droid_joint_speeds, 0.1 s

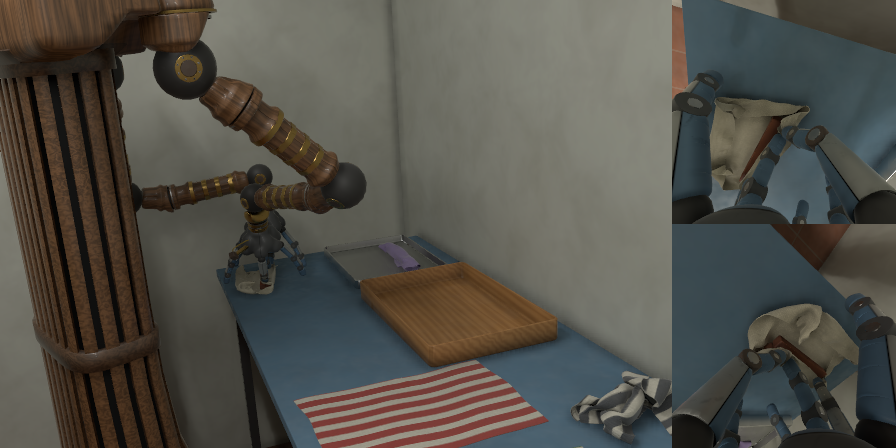R joints 20 50 -112 103 33 -67 41, 465 168 42, 19 28 -94, 52 78 34, 0, tips 0 -10 179, 116 0 177, 0 10 180, -116 0 177. L joints 76 32 -100 105 32 -97 -113, 548 269 40, 0 0 -100, 80 60 0, 0, tips 0 9 180, 116 0 177, 0 -9 180, -116 0 177. Torso joints 512. Base. Camera -579 -1548 725, 59 76 -26, 77 -63 -8

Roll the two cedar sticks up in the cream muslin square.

[0.00, 0.00, -0.01, 0.00, -0.01, 0.00, 0.01, 1.00, 0.000, 0.000, 0.000, 0.000, 0.000, 0.000, 0.000, 0.000, 0.000, 0.000, 0.000, 0.000, 0.00, 0.00, 0.00, 0.00, 0.00, 0.00, 0.00, 1.00, 0.000, 0.000, 0.000, 0.000, 0.000, 0.000, 0.000, 0.000, 0.000, 0.000, 0.000, 0.000, 0.002, 0.000, 0.000, 0.00]
